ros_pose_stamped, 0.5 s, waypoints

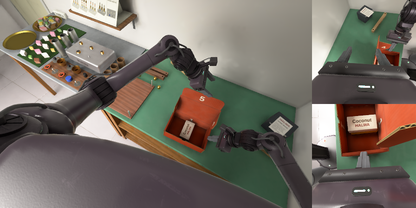R 429 -166 84, 13 50 -86, 99 -14 7, 0. L 576 -67 308, 19 -69 -70, -98 -8 -18, 74. Base. Camera 116 24 826, 47 18 -86, 36 -93 0
right_pose: {position: {x: 0.4292, y: -0.1656, z: 0.0842}, orientation: {x: -0.720, y: -0.640, z: -0.222, w: 0.150}}
right_gripper: {position: 0.0000}
left_pose: {position: {x: 0.5758, y: -0.0672, z: 0.3075}, orientation: {x: 0.652, y: -0.651, z: 0.336, w: 0.195}}
left_gripper: {position: 0.0741}
base: {forward: 0.0000, left: 0.0000, turn_left: 0.000}

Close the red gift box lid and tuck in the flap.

right_pose: {position: {x: 0.4271, y: -0.1663, z: 0.0757}, orientation: {x: -0.722, y: -0.641, z: -0.215, w: 0.149}}
left_pose: {position: {x: 0.5366, y: -0.0621, z: 0.3038}, orientation: {x: 0.654, y: -0.649, z: 0.341, w: 0.188}}
left_gripper: {position: 0.0742}
